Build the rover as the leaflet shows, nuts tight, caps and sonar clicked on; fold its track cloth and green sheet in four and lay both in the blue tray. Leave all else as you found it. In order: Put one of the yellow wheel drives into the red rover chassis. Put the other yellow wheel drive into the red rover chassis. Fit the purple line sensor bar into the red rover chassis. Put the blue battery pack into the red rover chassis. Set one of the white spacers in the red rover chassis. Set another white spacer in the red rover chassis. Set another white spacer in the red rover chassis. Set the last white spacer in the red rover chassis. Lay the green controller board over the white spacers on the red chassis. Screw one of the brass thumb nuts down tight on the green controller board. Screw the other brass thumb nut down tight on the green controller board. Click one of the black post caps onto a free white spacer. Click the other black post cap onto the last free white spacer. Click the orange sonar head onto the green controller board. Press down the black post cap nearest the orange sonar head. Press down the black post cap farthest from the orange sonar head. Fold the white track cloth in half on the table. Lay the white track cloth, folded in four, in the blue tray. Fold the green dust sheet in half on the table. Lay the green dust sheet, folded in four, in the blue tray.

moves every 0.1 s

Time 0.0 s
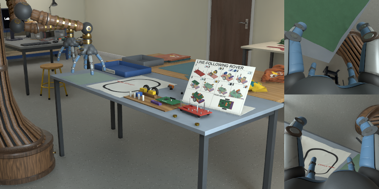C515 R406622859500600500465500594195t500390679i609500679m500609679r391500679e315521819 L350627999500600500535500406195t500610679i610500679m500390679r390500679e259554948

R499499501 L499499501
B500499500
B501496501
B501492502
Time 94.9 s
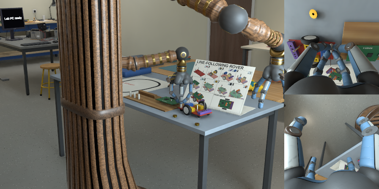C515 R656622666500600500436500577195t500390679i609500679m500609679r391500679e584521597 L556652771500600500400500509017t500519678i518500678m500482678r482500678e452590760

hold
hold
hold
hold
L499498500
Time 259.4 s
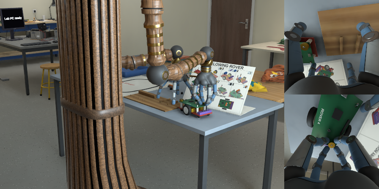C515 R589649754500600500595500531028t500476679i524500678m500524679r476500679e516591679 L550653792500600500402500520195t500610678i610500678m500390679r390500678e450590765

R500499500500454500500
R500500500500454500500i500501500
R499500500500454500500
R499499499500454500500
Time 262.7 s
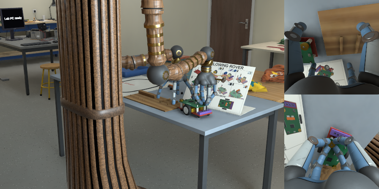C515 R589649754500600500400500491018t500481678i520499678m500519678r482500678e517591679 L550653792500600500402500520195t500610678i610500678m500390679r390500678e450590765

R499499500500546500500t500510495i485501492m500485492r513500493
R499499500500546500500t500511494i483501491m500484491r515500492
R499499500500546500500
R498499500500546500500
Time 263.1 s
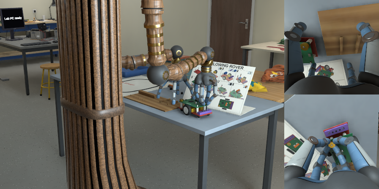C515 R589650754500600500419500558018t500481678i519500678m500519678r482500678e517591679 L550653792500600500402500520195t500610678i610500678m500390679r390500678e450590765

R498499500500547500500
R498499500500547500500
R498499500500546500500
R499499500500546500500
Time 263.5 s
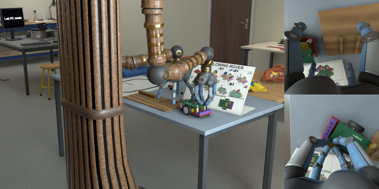C515 R589650753500600500478500598018t500481678i519500678m500519678r482500678e517591679 L550653792500600500402500520195t500610678i610500678m500390679r390500678e450590765

R499499500500546500500
R498499500500546500500
R498499500500546500500
R499499500500547500500
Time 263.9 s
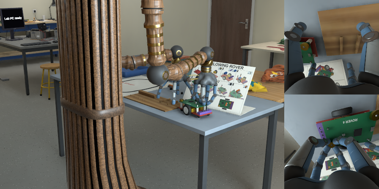C515 R589650753500600500547500588018t500481678i519500678m499519678r482500678e517591679 L550653792500600500402500520195t500610678i610500678m500390679r390500678e450590765

R499499500500547500500
R499499500500546500500
R499499501500546500500
R499499501501546499500
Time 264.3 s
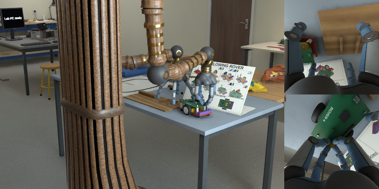C515 R589650754500600499594501535018t500481678i519500678m499519678r482500678e517591679 L550653792500600500402500520195t500610678i610500678m500390679r390500678e450590765

R499499500501546499500
R499499500500547500500
R499499500500547500500
R499499500500546500500
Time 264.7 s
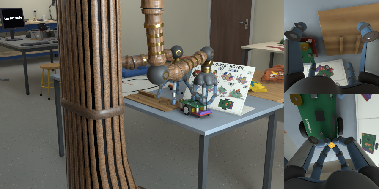C515 R589650754500600500593500464018t500482678i519500678m499519678r482500678e517591679 L550653792500600500402500520195t500610678i610500678m500390679r390500678e450590765

R499499500500546500500
R499499500500546500500
R499499500500546500500
R499499500500547500500i484500491m502484491r515499491
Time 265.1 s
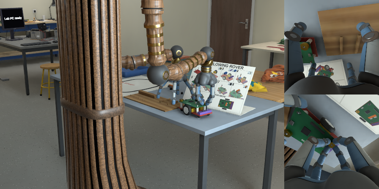C515 R589650754500600500547500412018t500482678i519500678m500519678r482500678e517591679 L550653792500600500402500520195t500610678i610500678m500390679r390500678e450590765

R499499499500547499500
R499499499500546499500
R499499500500546500500
R499499500500537500500
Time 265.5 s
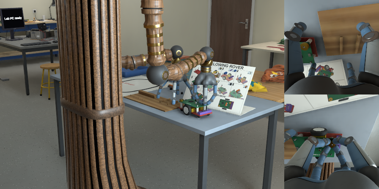C515 R589650754500600500477500403018t500482678i519499678m501519678r482500678e517591679 L550653792500600500402500520195t500610678i610500678m500390679r390500678e450590765

R499499499500519500500
hold
Rt500508496i489502494m500490494r509499495
Rt500509495i487502493m500488493r511499494
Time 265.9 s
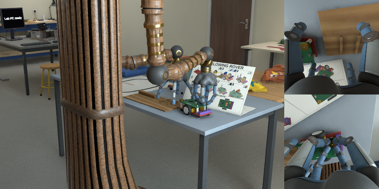C515 R589650754500600500461500408018t500481678i519499678m500519678r482500678e517591679 L550653792500600500402500520195t500610678i610500678m500390679r390500678e450590765

Rt500505498i493501497m500493497r506499497
Rt500501500i499500500m500499500r501500500
Rt500499500i501500500m500501500r499500500
Rt500499499i501500499m500501499r499500499
Rt500498499i502500499m500502499r498500499
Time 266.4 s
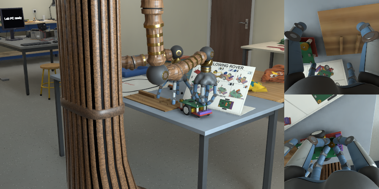C515 R589650754500600500461500408022t500479678i521499678m500520678r480500678e517591679 L550653792500600500402500520195t500610678i610500678m500390679r390500678e450590765

Rt500498500i502500500m500502500
Rt500498500i502500500r498500500
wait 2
Rm500501500
Rt500499500i501501500m500502500r499500500
Rr498500501
Rt500499501m500501501
R499499500500491500500
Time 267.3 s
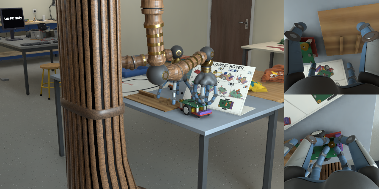C515 R589650754500600500461500408028t500476678i524500678m500524678r477500678e517591679 L550653792500600500402500520195t500610678i610500678m500390679r390500678e450590765

R499499500500472500500
R499500500500458500500
R499500500500454500500m500501500
R499500500500454500500t500499500
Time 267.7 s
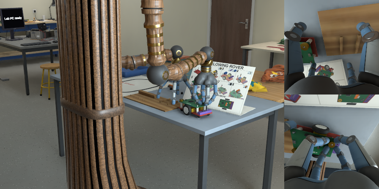C515 R589649754500600500515500401028t500476679i524500678m500524679r476500679e517591679 L550653792500600500402500520195t500610678i610500678m500390679r390500678e450590765

R499500499500454500500
R499500499500454500500
R499500500500454500500
R499500500500453500500
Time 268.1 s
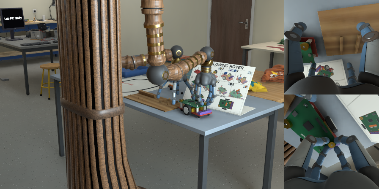C515 R589649754500600500577500436029t500476679i524500678m500525679r476500679e517591679 L550653792500600500402500520195t500610678i610500678m500390679r390500678e450590765

R499500500500453500500
R499500499500454500500r499501500
R499500499500454500500
R499500500500454500500m503498499
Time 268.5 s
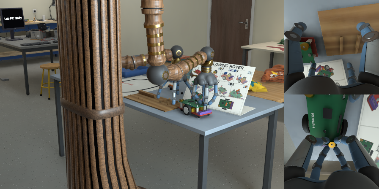C515 R589650753500600500600500502031t500476679i524500678m495526680r476500679e517591679 L550653792500600500402500520195t500610678i610500678m500390679r390500678e450590765

R499500502500453500500m505497499
R498500502500453500500m506496498
R499499500500454499500m502498499
R499499499500454499500t500499501
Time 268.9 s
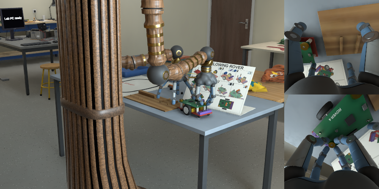C515 R589649754500600500574500568028t500476679i524500678m500524678r475500679e517591679 L550653792500600500402500520195t500610678i610500678m500390679r390500678e450590765

R499500499500454500500m500500501
R499500500500454500500
R499500500500453500500
R499500500500453500500m500501500
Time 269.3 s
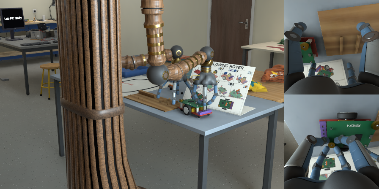C515 R589649754500600500510500599028t500476679i524500678m500523679r475500679e517591679 L550653792500600500402500520195t500610678i610500678m500390679r390500678e450590765

R499500500500454500500
R499500499500454500500
R499500499500454500500
R499500500500454500500t500500499
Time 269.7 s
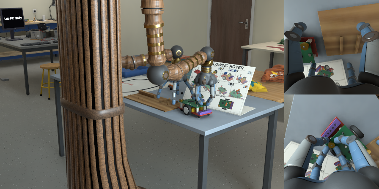C515 R589650754500600500442500582029t500475679i524500678m499524678r476500678e517591679 L550653792500600500402500520195t500610678i610500678m500390679r390500678e450590765

R499499500500454499500m501502501r500500501
R499499500500454499500
R498500500500453500500r503500499
R498500499500453500500r505502498
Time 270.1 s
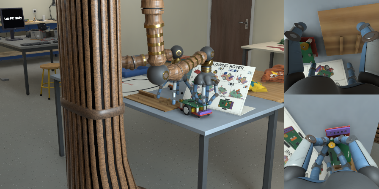C515 R589649754500600500403500523029t500475678i524500678m500524679r472496681e517591679 L550653792500600500402500520195t500610678i610500678m500390679r390500678e450590765

R497500499500454500500
R497500499499454500500r507506497
R497500498499466500500r507507497
R497501498500485500500r507511497
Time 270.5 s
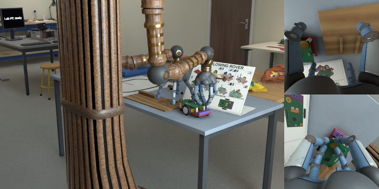C515 R589649754500600500408500461032t500475678i524500678m497527680r474488679e517591679 L550653792500600500402500520195t500610678i610500678m500390679r390500678e450590765

R497501498500496500500m505497499r506514497
Rr501508499
R500500499m503498499r498501501
Rr497499502
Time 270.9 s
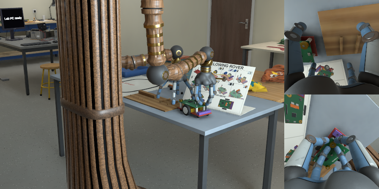C515 R589649754500600500409500458030t500475678i524500678m501525679r478502677e517591679 L550653792500600500402500520195t500610678i610500678m500390679r390500678e450590765

Rt500502501i498500501m500499500r500498502
Rt500504501i496500501m499500500r503499501
Rt500505500i495500500r505499500
Rt500506500i494500500r505499500
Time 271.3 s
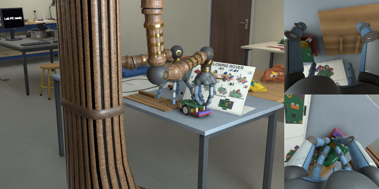C515 R589649754500600500409500458027t500479679i522500680m500525679r480500679e517591679 L550653792500600500402500520195t500610678i610500678m500390679r390500678e450590765

Rt500503498i495500497m500496498r503500498
Rt500508495i486500492m500486493r512500493
Rt500513491i476500485m500476487r522500486
Rt500516490i471500481m500471483r527500482
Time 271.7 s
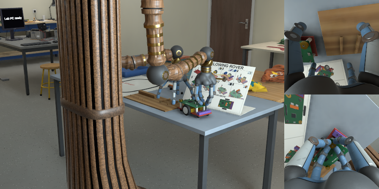C515 R589650753500600500409500458018t500485676i520499678m500523678r482500678e517591679 L550653792500600500402500520195t500610678i610500678m500390679r390500678e450590765

R499499500500505500500t500516490i470501480m500471482r528501481
R499499500500522500500t500515490
R499498500500538500500
R499498500500545500500i470502480
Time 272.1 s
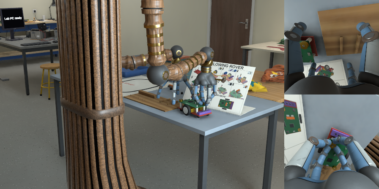C515 R589650753500600500401500488017t500485676i519497678m501522677r483500677e517591679 L550653792500600500402500520195t500610678i610500678m500390679r390500678e450590765

R499498501500546500500i470505480m498472483r527500482
R498498501501546500500i470509480r527499482
R498499500501547500500i472513481m496472482
R498499500500547500500i476515484r527498482
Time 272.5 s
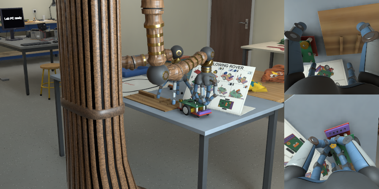C515 R589650753500600500418500557017t500486675i516492676m502522677r484501677e517591679 L550653792500600500402500520195t500610678i610500678m500390679r390500678e450590765

R498499501500546500500
R498499501500546500500i476516484r527497482
R498499500500546500500
R498499501500546500500t500514491i476518484m495471482
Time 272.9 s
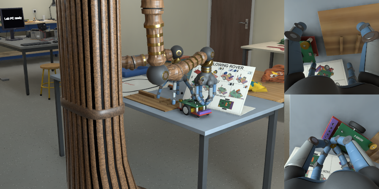C515 R589650753500600500475500597017t500486675i516492676m502522677r484500677e517591679 L550653792500600500402500520195t500610678i610500678m500390679r390500678e450590765

R499499501499534500500i476519484m494471482r527496481
R499498501499515500500
Ri476521484m492471482r527495481
hold
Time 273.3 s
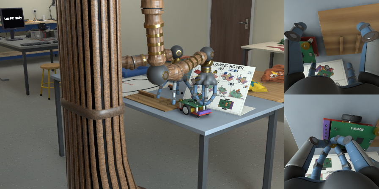C515 R589650754500600500505500600017t500486675i516492677m503522677r484500677e517591679 L550653792500600500402500520195t500610678i610500678m500390679r390500678e450590765

Rt500513492i476523484m491471482r528494481
Rt500510494i480515487m496477487r521497486
Rt500503498i493504497m498492496r508499496
Rt500499500i500499500m501500500r500501500
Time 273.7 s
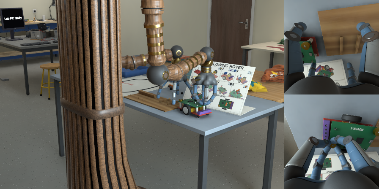C515 R589650754500600500505500600018t500486676i516492677m502523678r484499677e517591679 L550653792500600500402500520195t500610678i610500678m500390679r390500678e450590765

Rt500499500i501500500m501501500r499500500
Rt500499499i502501499m500502499r498500499
Rt500498499i502502499m500502499r498500499
Rt500494500i507503500m499505500r493500500
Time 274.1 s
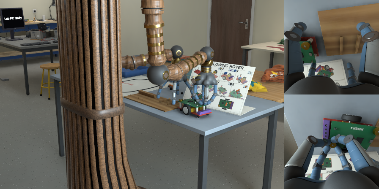C515 R589650754500600500505500600023t500482675i520491677m503525677r481500677e517591679 L550653792500600500402500520195t500610678i610500678m500390679r390500678e450590765

Rt500492502i509505501m498505501r493500501
Rt500493503i509508502r493500502
Rt500495502i504506502m498500501
Rm499498501
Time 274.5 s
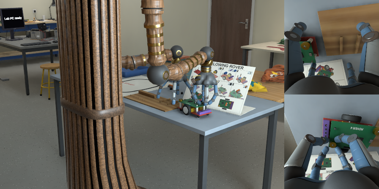C515 R589650754500600500505500600036t500474678i528499679m501529678r473500679e517591679 L550653792500600500402500520195t500610678i610500678m500390679r390500678e450590765

Rt500498501m499498501
Ri500501500
hold
Rm499500500
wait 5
R499500500t500502500i498500500m499498500r502500500
R498500501t500502499i497500499m500497499r502500499 L498499499
R498500502t500508496i489500495m500489495r511500495 L497500498
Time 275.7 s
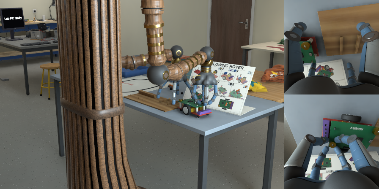C515 R589650754500600500505500600032t500474679i527500679m500526679r474500679e517591679 L550653792500600500402500520195t500610678i610500678m500390679r390500678e449590765

R498500502t500513493i481500490m500481490r519500490
Rt500514493i480500489m500480489r520500489 L499499499
Rt500509496i485501492m500484491r515501492
R499498500t500506498i488501494m500488494r512501494
Rr511501494
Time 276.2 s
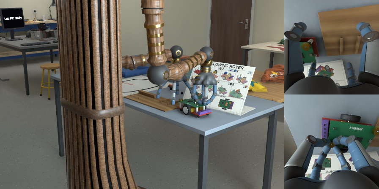C515 R588650755500600500505500600019t500481676i520499676m500519676r482500675e517591679 L550653791500600500402500520195t500610678i610500678m500390679r390500678e449591765

Rt500505497i490501494m500489494r510500494
Rt500504498i491501496m500491495r508500496
Rt500503498i493501497m500493496r506500497
R499498500t500502499i494502497m500494497r505501497
Rm500495497
Rt500502499i495502497r505501498
Rr504501498
Rm500495498
Rt500505497i490501495m500490495r509500495
Rt500506496i488501493m500488493r511500493
R499499500500508500500r512500493
R499499500500522500500r511501494
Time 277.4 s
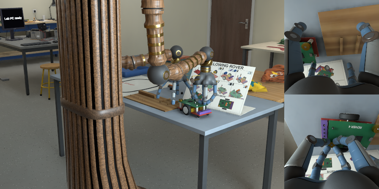C515 R588650755500600500515500599019t500480675i520498676m501519676r482500675e518591679 L550653791500600500402500520195t500610678i610500678m500390679r390500678e449591765

R499498500500531500500t500506497
R499498500501534500500i488504494m498489494r510499495
R499499500501526499500i488506494m496489494r510496495
R499499500500512499500t500507496i488509493m494489494r510494494
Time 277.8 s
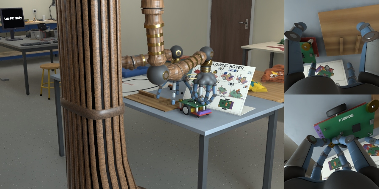C515 R588650755500600500554500584019t500480676i520495676m504519676r482503675e517591679 L550653791500600500402500520195t500610678i610500678m500390679r390500678e449591765

R499499500500503500500
Ri489511494m494489494r511492494
hold
R499500500i491504495m498492495
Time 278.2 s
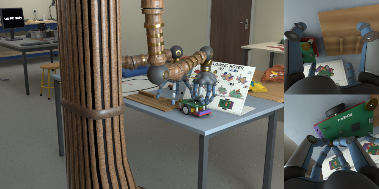C515 R588649755500600500554500584017t500480676i518503674m499517674r483499675e517591679 L550653791500600500402500520195t500610678i610500678m500390679r390500678e449591765

Ri492501496m499493496r510497495
Rt500503498i498500499m499500500r504498498
Rt500500501i503499502m500506503r498498501
Rt500501500
Rt500501499i501500500m500502501r500499500
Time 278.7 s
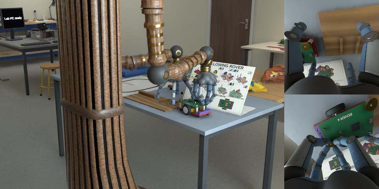C515 R589649755500600500555500584022t500479677i520502676m498520676r481497676e518591679 L550653791500600500402500520195t500610678i610500678m500390679r390500678e449591765

Rt500501499i498500499m500497498r501501499
Rm500495498r502501500
Rr502501500
hold
Rm500498499
Rr502501499
Ri497500499
R499499500t500502499m500497498r502501498
Ri496501498r503502498
hold
